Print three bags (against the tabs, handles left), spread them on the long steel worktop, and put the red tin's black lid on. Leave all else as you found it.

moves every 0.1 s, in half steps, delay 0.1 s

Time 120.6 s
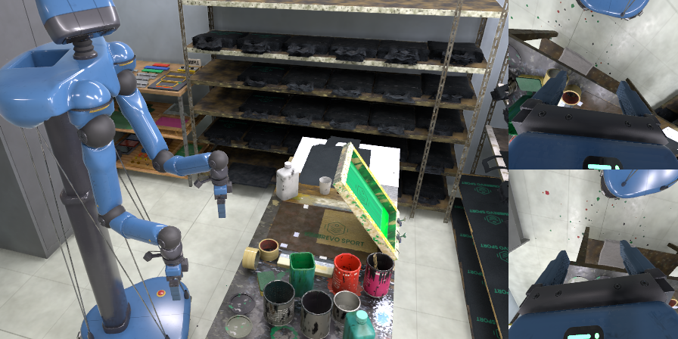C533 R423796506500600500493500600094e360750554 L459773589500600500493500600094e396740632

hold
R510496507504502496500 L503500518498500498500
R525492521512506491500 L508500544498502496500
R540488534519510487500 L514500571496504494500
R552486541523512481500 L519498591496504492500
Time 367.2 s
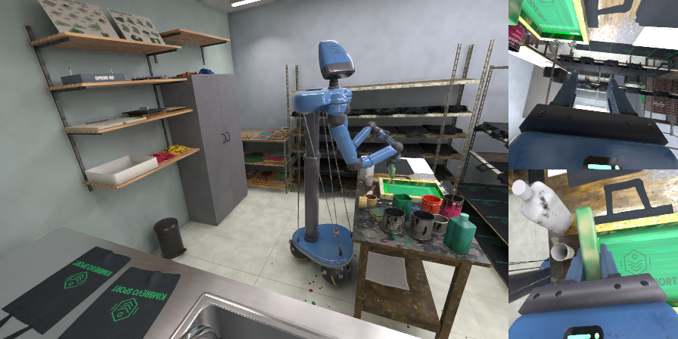C521 R755679674518582554595501467026e668652634 L783647715566561456556500583054e682659729

R494508487497478470500
R494508487497478470500
R494510487497480470500
R492510489495480470500
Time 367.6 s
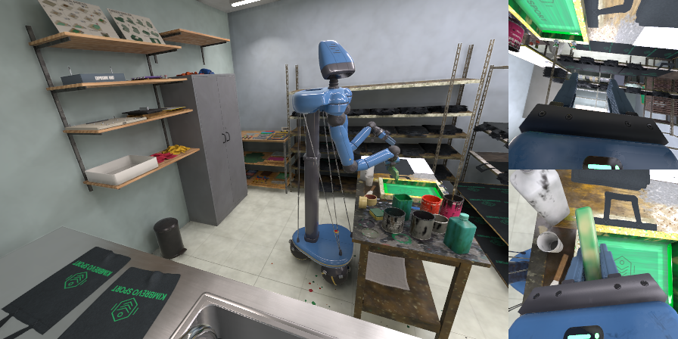C521 R754681671527578557596478484026e661655632 L783647715566561456556500583054e682659729

R492508489495480470500
R494508487497478470500
R494510487498478472500
R492510489498480472500
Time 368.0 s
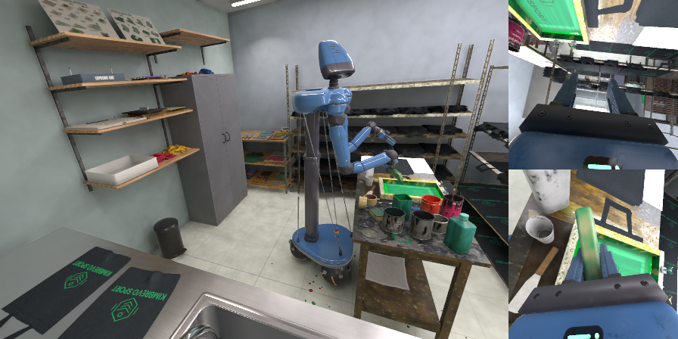C521 R753684669535572560590456500026e653657631 L783647715566561456556500583054e682659729

R492508487497480470500
R492508487495480468500
R492508489495480470500 L495500497500500502525
R492510489497478470500 L484512478501506506500
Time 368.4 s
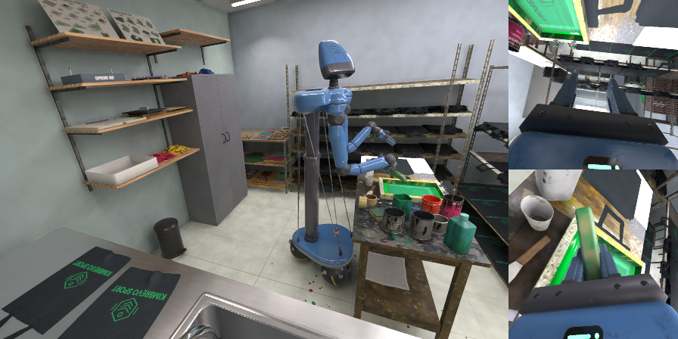C521 R751686666541565564576437514026e648658630 L783647715566562456556500583054e682659729

R492508487497478470500 L473528456502512512500
R492508487495478470500 L462540437503516518500
R492510487495480470500 L451548425504518522500
R490510489497480470500 L449552421504520522500
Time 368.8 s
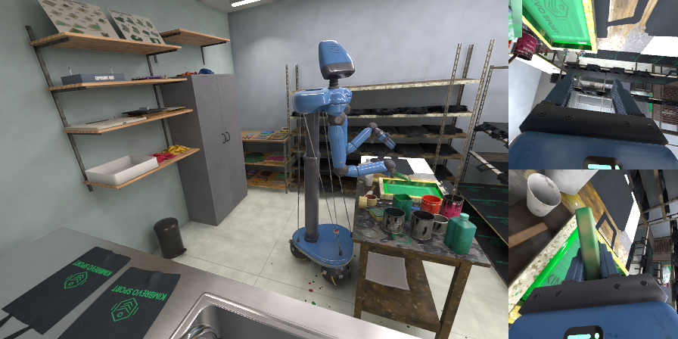C521 R749688664543557570557422528026e644658629 L778652707556568452562504578077e680659728

R490508489497478470500 L447552421504520524500
R490508489497478470500 L443550426506520523500
R492508487495478470500 L438550429506522523500
R490508487495478468500 L429548438509522521500
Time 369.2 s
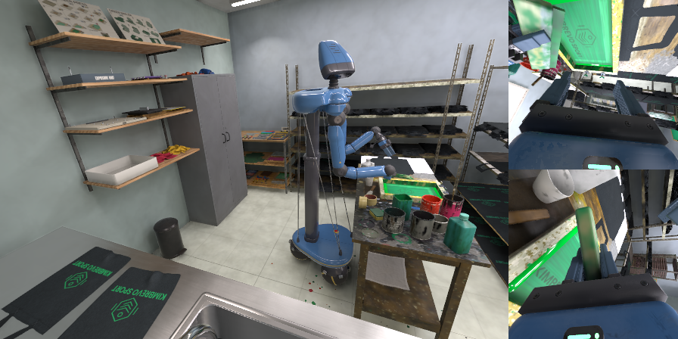C521 R747691661543548576532413536026e643658628 L766664689536578448572512569079e676659728

R490508489497480470500 L419548448511522520500
R491508491498482476500 L415548453514520522500
R495504493497488482500 L418546455513520520500
R497502496498494490500 L426548455511520518500
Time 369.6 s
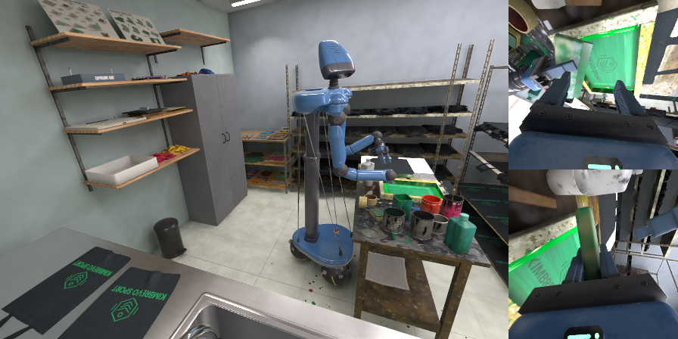C521 R745693659541540582507409541026e644658628 L749675677514586452579519558079e673659730

R498500498499498496500 L439550459509516517500
R500498500 L462550466506510511500
L483548472
L495544479
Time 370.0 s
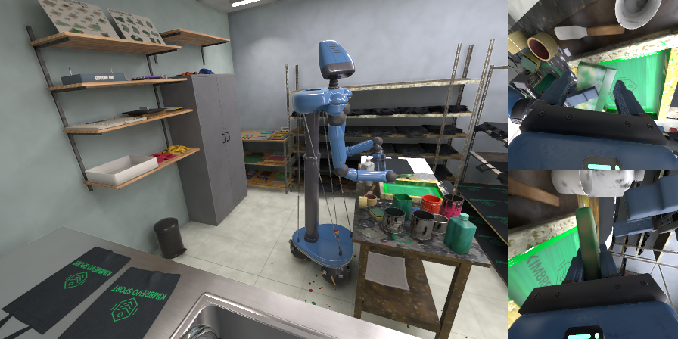C521 R745693658540539583502409542026e644658627 L736686668499591458583524550079e672659732

L497536484500500500500
L498520490
hold
hold
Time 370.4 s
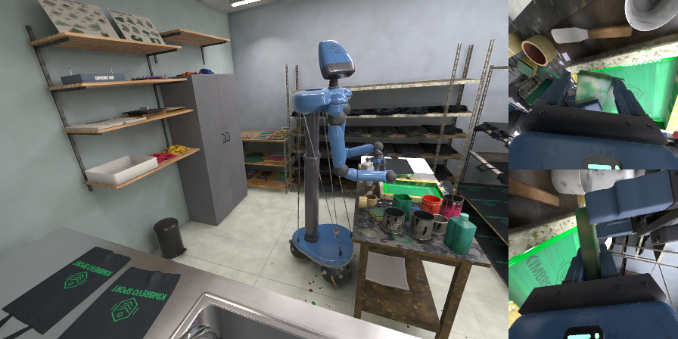C521 R745693658540539583502409542026e644658627 L735694664498591458583525550079e671659732

L500498500500500500460
L500500500500500500460
L500500500500500500460
hold
L500498500500500500460
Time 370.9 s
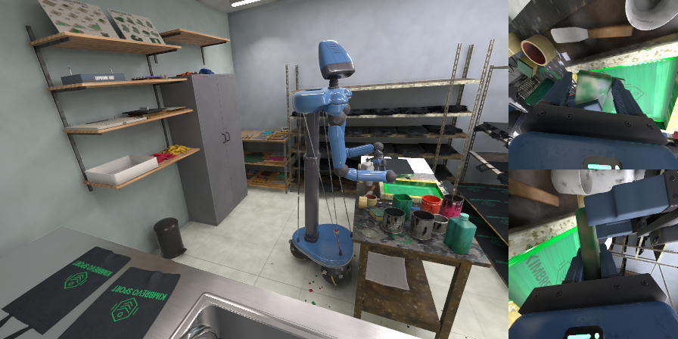C521 R745693658540539583502409542026e644658627 L735694664498591458583525550067e672659732

L498498500500502500460
L498498500500500500490
L498498500500500500490
L500498500500502500490
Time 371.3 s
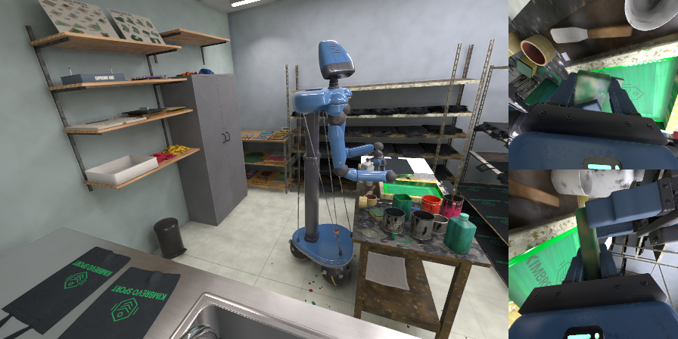C521 R745693658540539583502409542026e644658627 L735694664498591458583525550061e672659732

hold
hold
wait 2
R500500500500498500520
hold
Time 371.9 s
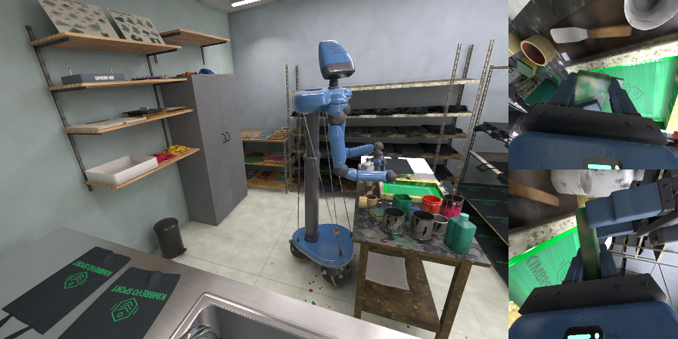C521 R745693658540539583502409542026e644658627 L735694664498591458583525550061e672659732

R500500500498500498500
hold
L500498498498500498500
hold
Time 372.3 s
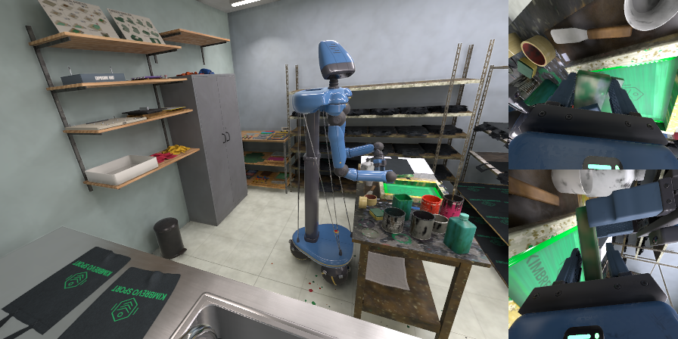C521 R745693658540539583501409542046e644658627 L735694664498591459583525550061e672659732

hold
hold
R494494487
R482482464
R470470440
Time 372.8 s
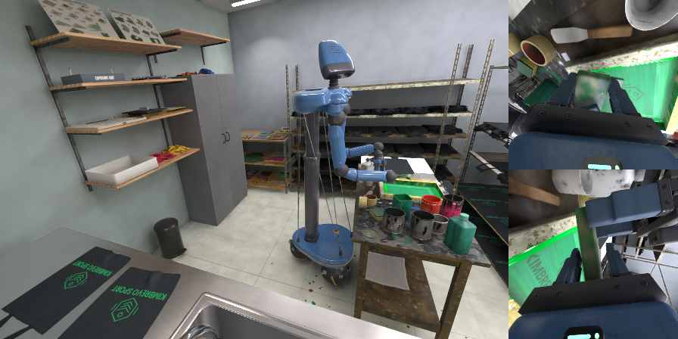C521 R745693657540539583501409542046e644658627 L735695664498591458583525550061e672659732

R465462423500504500500
R466458412500512500500
R469454410500520502500
R471454407502524500500 L494502489502496500500
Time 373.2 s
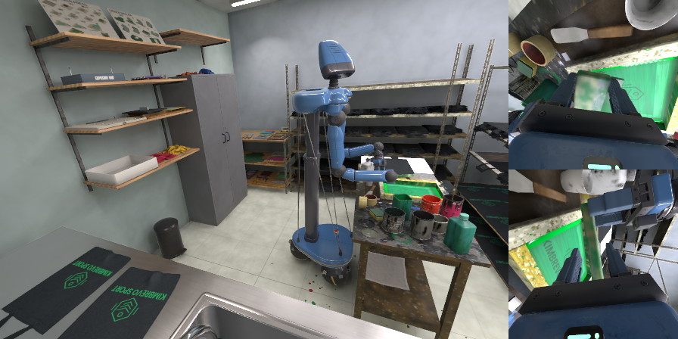C521 R738685641544539581503410542046e639659627 L735695664498591458583525550061e672659732

R473454407502528500500 L485508468506492501500
R475452407500528500500 L475514445511486502500
R474452405500528500500 L468520428514480502500
R474454403500530500500 L465522419517478503500
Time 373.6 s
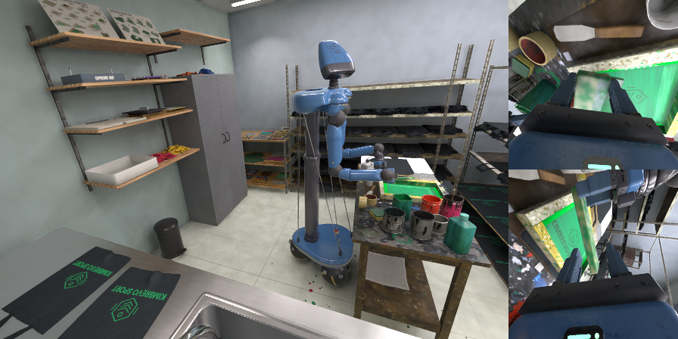C521 R731674620559539571511409541046e635659629 L732697657499593464579523557061e675659731

R474454403500530500500 L464522415517478503500
R474452405502530502500 L462522415517478503500
R477450407505530503500 L462520417515476504500
R483452422509530505500 L463520419515476504500
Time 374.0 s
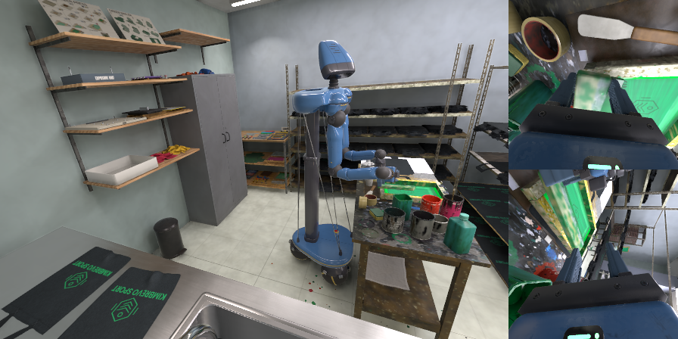C521 R726664599573539556521409536046e635659628 L724702638502598479567515573061e683658719

R493460446515530508500 L463522419517478503500
R504466473522528511500 L462522417517478503500
R511472492524524512500 L462522417517478503500
R513478504527522514500 L469534434512482502500
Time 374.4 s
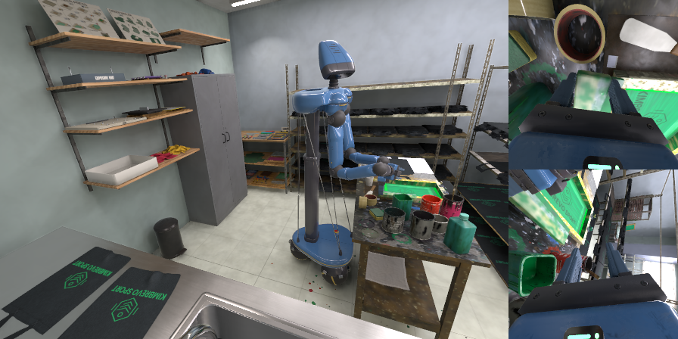C521 R724655586582538543533408520046e636659625 L715708620501600493552506585061e688653699

R513480506527520514500 L481554458506490499500
R513478508527520514500 L491556481
R513478508527522514500 L497540494
R513478508528522512500 L500522502498500500513
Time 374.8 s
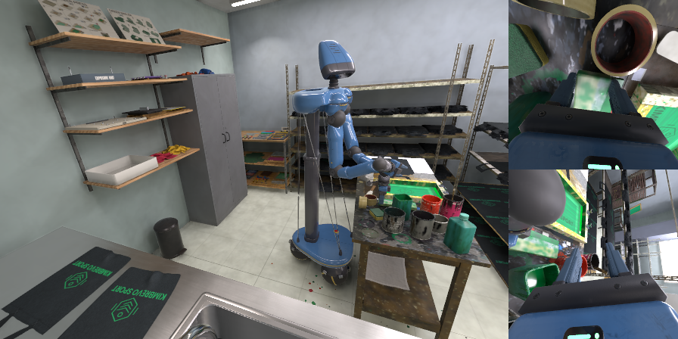C521 R727651587584540537544411495046e636659626 L710719609500600501544500590061e689647685

R513478506528520512500
R513480506527520514500
R513480506527520514500
R513480504524518510500
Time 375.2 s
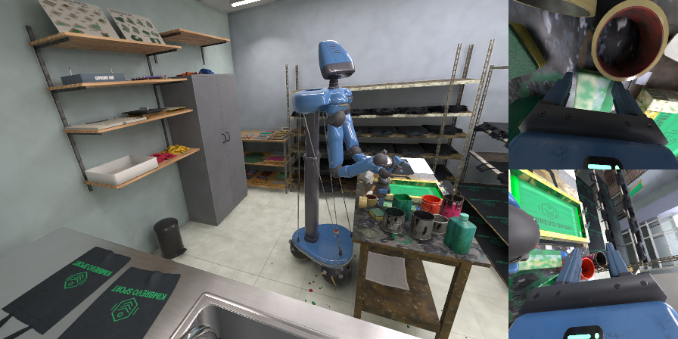C521 R730646588585541532550419469046e636659626 L711721609499600500544500590074e690647685

R511484504520516509500
R505492503513510506500
R500496502
L498500500
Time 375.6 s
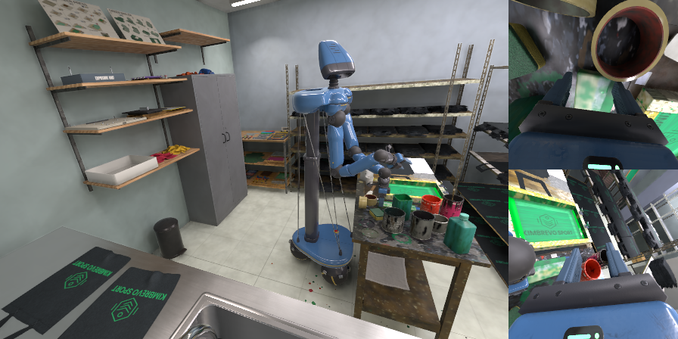C521 R732643589586543528551429451046e637659625 L710721609500600500544500590074e690647685

R500500500
hold
hold
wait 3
R500500502
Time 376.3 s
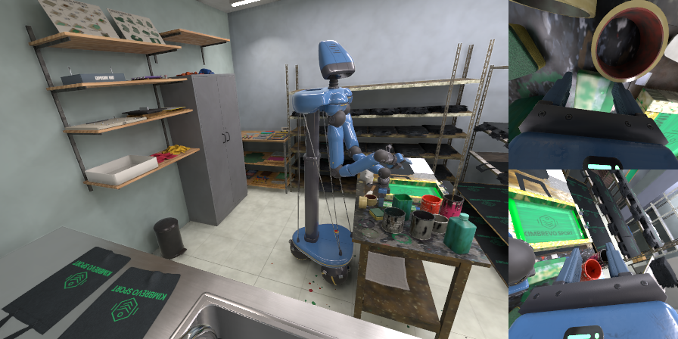C521 R732643589586543528551429451046e637659625 L710721609500600500544500590074e690647685

hold
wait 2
L500472500
L504442501500500500481
L517424507
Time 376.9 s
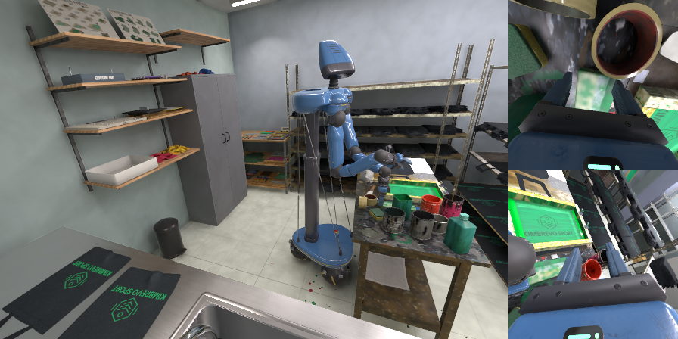C521 R732643589586543528551429451046e637659625 L710717609500600500544500590074e689647685

L535420517500498500500
L561440527
L585470537502498500500
L596494541502496500500
